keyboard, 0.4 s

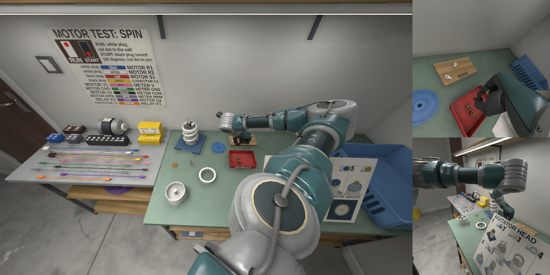R 180 567 515, 1 100 0, 89 -1 46, 1, tips 15 34 124, 16 57 126, 6 44 67, -10 41 60, -22 41 55. Base. Head -55 45. Camera 691, 0 71 70, 100 0 0

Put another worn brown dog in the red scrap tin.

> d45 f44 s23 q1 x1
